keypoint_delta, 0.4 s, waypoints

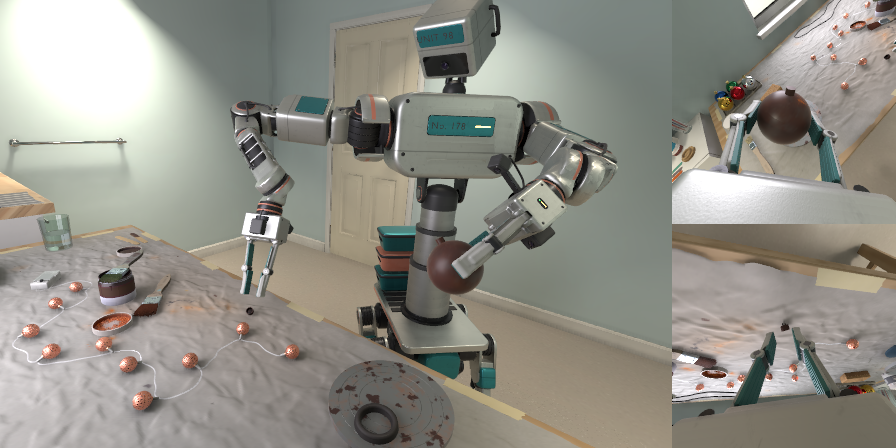R -186 385 739, -14 89 -44, 95 0 -30, 30. L 180 201 462, -79 49 -37, -5 54 84, 77. Camera 443, 1 28 96, 100 -3 0

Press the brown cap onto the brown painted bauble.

R493539488503495488505495495 L500500500500495492499505508
